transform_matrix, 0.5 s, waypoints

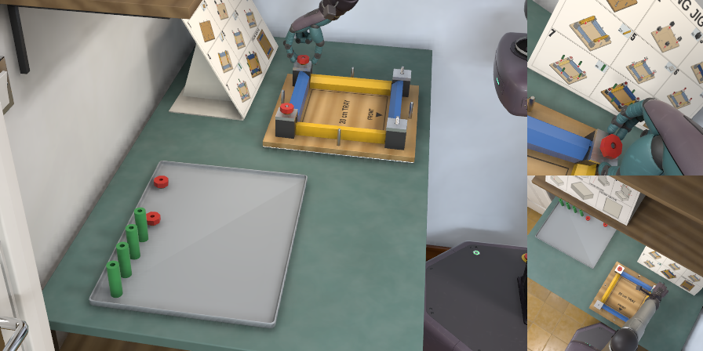R 608 -106 893, -1 0 -100, 98 -20 -1, 38, tips 15 20 124, 24 74 125, 6 73 125, -10 40 66, -22 39 60. Base. Camera 414 1660 1755, 14 -81 -57, -99 -17 0
matrix: 0.197 0.980 -0.008 0.608 0.980 -0.197 -0.004 -0.106 -0.005 -0.008 -1.000 0.893; gripper: 0.038; thumb: 0.015 0.020 0.124; index: 0.024 0.074 0.125; middle: 0.006 0.073 0.125; ring: -0.010 0.040 0.066; little: -0.022 0.039 0.060
base: 0.000 0.000 0.000

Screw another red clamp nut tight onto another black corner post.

matrix: -0.720 0.694 0.000 0.611 0.694 0.720 0.002 -0.106 0.001 0.001 -1.000 0.895; ring: -0.010 0.040 0.065; little: -0.021 0.039 0.059
